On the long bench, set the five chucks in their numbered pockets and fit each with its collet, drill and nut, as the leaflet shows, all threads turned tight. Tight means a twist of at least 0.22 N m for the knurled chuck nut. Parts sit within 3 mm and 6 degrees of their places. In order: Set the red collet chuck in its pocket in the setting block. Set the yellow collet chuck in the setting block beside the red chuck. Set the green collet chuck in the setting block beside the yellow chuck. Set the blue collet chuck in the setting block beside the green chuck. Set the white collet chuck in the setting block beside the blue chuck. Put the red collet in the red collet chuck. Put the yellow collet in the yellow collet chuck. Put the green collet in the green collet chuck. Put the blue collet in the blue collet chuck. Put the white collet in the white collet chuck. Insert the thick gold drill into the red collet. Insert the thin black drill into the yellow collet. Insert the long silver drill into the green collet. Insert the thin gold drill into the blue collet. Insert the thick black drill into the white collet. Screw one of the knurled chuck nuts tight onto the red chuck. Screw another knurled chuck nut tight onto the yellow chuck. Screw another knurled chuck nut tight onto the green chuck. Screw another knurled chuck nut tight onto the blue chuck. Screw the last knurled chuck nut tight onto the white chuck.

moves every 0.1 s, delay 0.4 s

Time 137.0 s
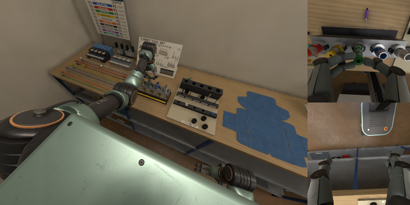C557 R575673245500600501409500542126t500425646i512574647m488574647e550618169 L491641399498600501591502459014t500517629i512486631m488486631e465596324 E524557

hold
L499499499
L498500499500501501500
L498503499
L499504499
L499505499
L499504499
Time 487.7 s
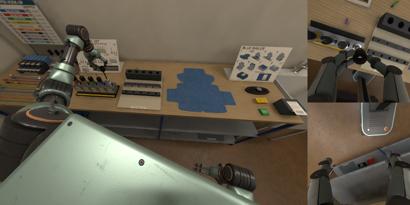C557 R575673245500600501409500542126t500425646i512574647m488574647e551618169 L406617401501599517598496518026t500526645i512484646m488483646e398584315 E524557

L501498498
L500499497500500499500
hold
hold
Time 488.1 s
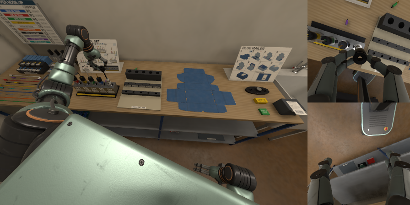C557 R576673245500600501409500542126t500425646i512574647m488574647e551618169 L406617401501598517598496518026t500526645i512484646m488483646e398584315 E524557

L500498498
hold
hold
hold
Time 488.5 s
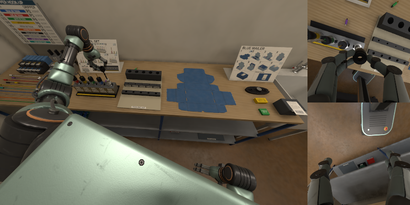C557 R575673245500600501409500542126t500425646i512574647m488574647e551618169 L406617400502598517598495518026t500526645i512484646m488483646e397584315 E524557

hold
hold
L501497497
L502497497
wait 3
L500505499498499500500
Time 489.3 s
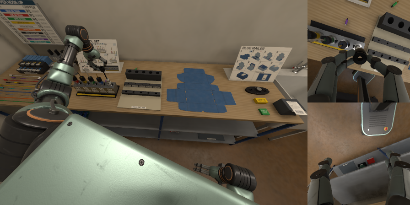C557 R575673245500600501409500542126t500425646i512574647m488574647e551618169 L406617400501598517598495518026t500526645i512484646m488483646e397584314 E524557

L499513499495499500500
L500524499491500501500
L501533500489500501500
L502536499490500501500
L501533498494500501500
